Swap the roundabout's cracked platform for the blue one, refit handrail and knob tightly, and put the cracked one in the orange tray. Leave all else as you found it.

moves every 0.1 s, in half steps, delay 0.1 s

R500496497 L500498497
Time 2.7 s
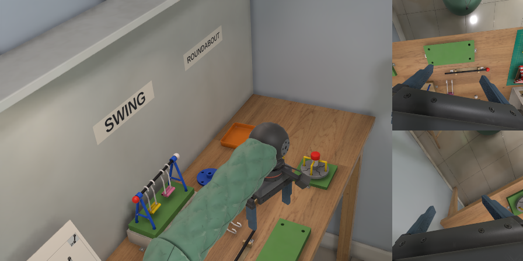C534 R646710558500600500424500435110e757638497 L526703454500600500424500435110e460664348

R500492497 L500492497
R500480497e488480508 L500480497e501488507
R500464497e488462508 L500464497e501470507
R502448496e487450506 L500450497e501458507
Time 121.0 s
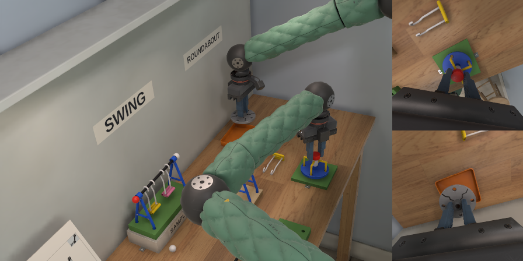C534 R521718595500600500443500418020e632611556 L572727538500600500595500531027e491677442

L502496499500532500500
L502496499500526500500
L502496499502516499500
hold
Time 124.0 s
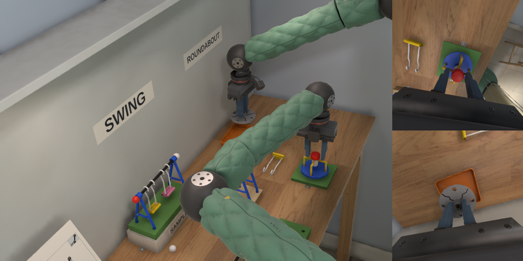C534 R521718595500600500443500418020e632612556 L573727538500600500589500455036e491674442

L500498497500476500500
L500498497500452500500
L502496496500422500500
L502496496500400500500
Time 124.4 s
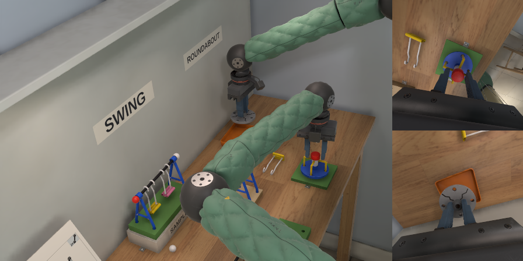C534 R521718595500600500443500418020e632612556 L572727538500600500595500470036e491675442

L500496497500390500500e507512505
L500496497500388500500
L500496497500388500500
L502498499500386500500e505512503
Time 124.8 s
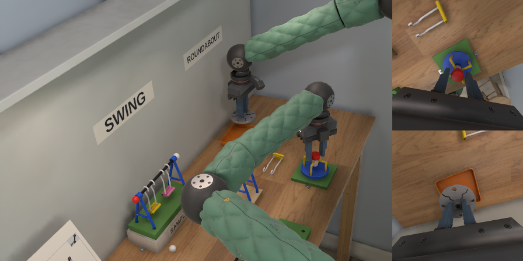C534 R521718595500600500443500418020e632611556 L572727538500600500591500542036e491676442

L502496499500386500500
L500496497500388500500
L502496496500384500500
L500496497500386500500
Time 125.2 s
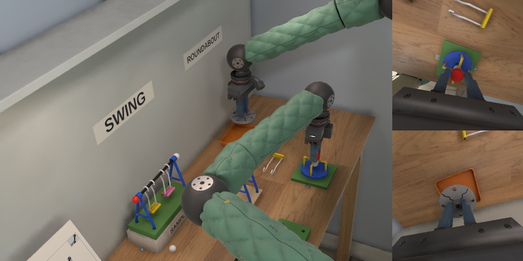C534 R521718595500600500443500418020e632612556 L572727538500600500532500595036e491678442

L500496497500386500500e507510505
L500498497500388500500
L500496497500388500500
L500498497500386500500
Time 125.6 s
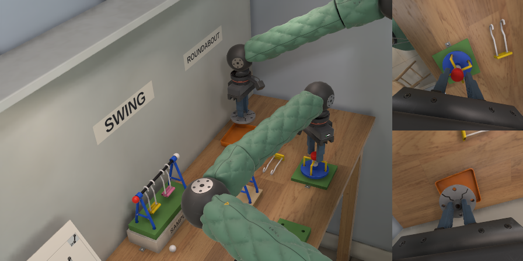C534 R521718595500600500443500418020e632612556 L572727538500600500454500589036e491679442

L500496497500388500500
L503496497500388500500e511516506
L503496497500386500500
L500496497500386500500
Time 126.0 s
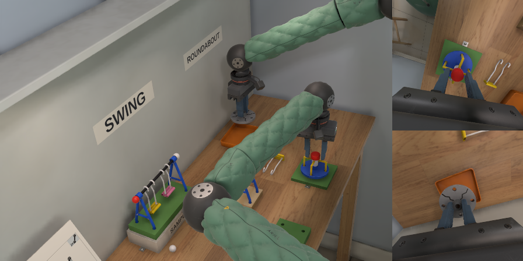C534 R521718595500600500443500418020e632611556 L572727538500600500404500529036e491683442

L500500497500386500500e510522505
L500498497500394500500
L500496497500430500500
L502496496500470500500
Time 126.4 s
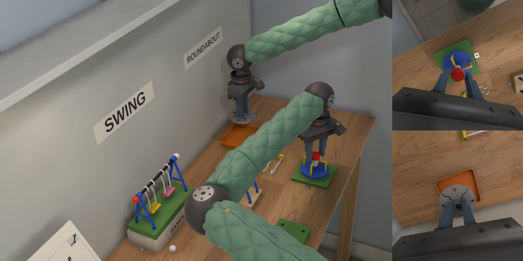C534 R521718595500600500443500418020e631611556 L572727538500600500412500453036e492685442

hold
hold
L500496497500502500480
hold
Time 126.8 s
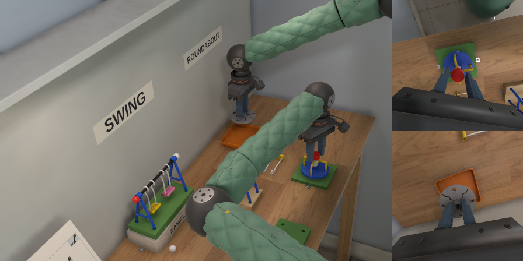C534 R521718595500600500443500418020e632611556 L573727538500600500419500442036e492686442

hold
hold
hold
L502496499501506502500
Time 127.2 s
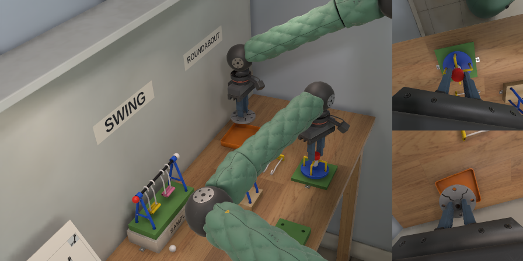C534 R521718595500600500443500418020e632611556 L572727538500600500418500442027e492686442

L502496499501514502500
L502496499502536499500
L502496499502560499500e504496505
L502498499500584500500
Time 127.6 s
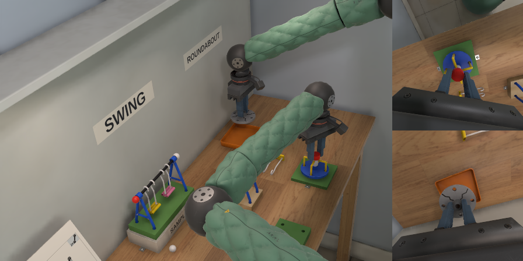C534 R521718595500600500443500418020e631611556 L572727538500600500410500457027e492686442

L500496497500600500500
L500496497500608500500e504492505
L500498497500610500500
L500498497500612500500
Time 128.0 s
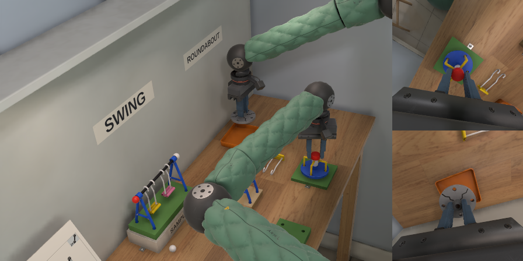C534 R521718595500600500443500418020e632611556 L573727538500600500403500524028e491683442

L500498497500612500500e504488505
L500496497501610502500
L500496497501610502500
L497496497500610500500
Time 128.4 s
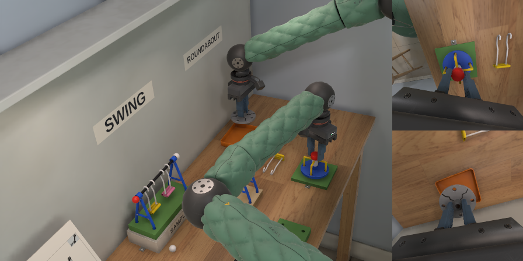C534 R521718595500600500443500418020e632611556 L573727538500600500448500585027e491680442

L499496498500612500500
L499496498501612502500e505496503
Re483512504 L499496498501608502500
L500498500500610500500e503490503
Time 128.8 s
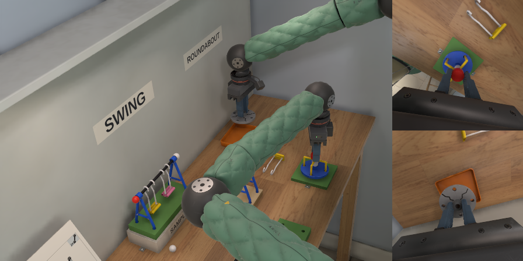C534 R521718595500600500443500418020e631611556 L572727538500600500521500598028e491679442

L502498499500612500500
L502496499500598500500
L502496499502588499500
L502496499500570500500
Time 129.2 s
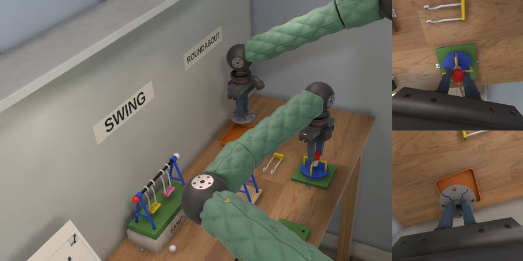C534 R521718595500600500443500418020e632612556 L572727538500600500581500558027e491676442

L500496497500556500500e507502505
L502496496500546500500
L502496496502538499500
L502496496501534502500
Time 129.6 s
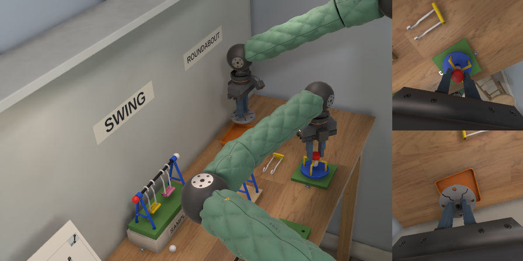C534 R521718595500600500443500418020e632611556 L572727538500600500597500525027e491676442

L500496497500528500500
L500496497500516500500
hold
hold
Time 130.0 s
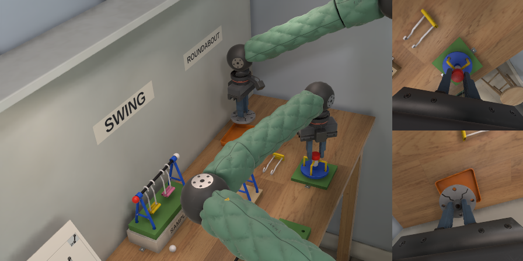C534 R521718595500600500443500418020e631611556 L572727538500600500600500509027e491676442

L500496497500504500500
L500496497500510500500
L500496497500514500500
L500496497500514500500
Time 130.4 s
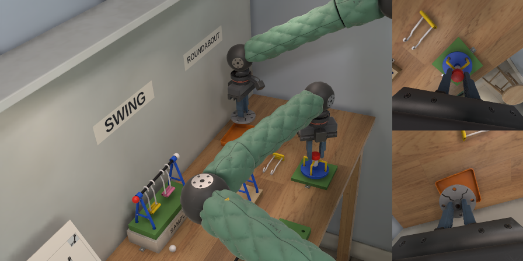C534 R521718595500600500443500418020e632611556 L572727538500600500600500505026e491676442

L500496497500514500500
L500496497500516500500
L500496497501516502500
L500496497500496500500
